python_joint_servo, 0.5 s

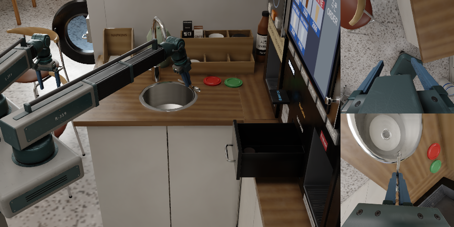R joints -8 169 179 -2 -70 96, 874 -60 976, 34 2 -94, 94 4 34, 5. L joints 32 2 22 0 -90 0, 409 397 962, 0 0 -100, 53 -85 0, 80. Torso joints 712. Camera -365 -1300 1959, 56 62 -55, 73 -68 -3
right.servo_j([-0.141, 0.169, 0.179, -0.031, -1.221, 1.674])
right.gripper.move(0.005)
left.servo_j([0.565, 0.002, 0.022, 0.002, -1.575, -0.003])
left.gripper.move(0.080)
torso.move(0.712)

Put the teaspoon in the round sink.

right.servo_j([-0.233, 0.184, 0.193, 0.123, -1.200, 1.783])
right.gripper.move(0.000)
